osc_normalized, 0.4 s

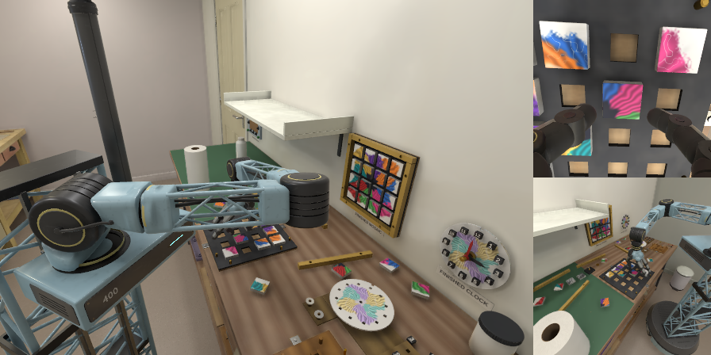R 152 540 1043, -1 -2 -100, -68 -74 2, 56, tips 0 -41 176, 30 120 161, 0 38 178, -30 121 161. Base. Camera 643 -313 1734, -36 83 -42, 91 40 1

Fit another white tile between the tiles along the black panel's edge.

[-0.001, 0.001, 0.013, 0.000, 0.000, 0.000, 0.25, 0.000, -0.006, 0.000, 0.000, 0.012, -0.012, 0.000, 0.009, 0.000, 0.000, 0.000, 0.000, 0.000, 0.000, 0.000]
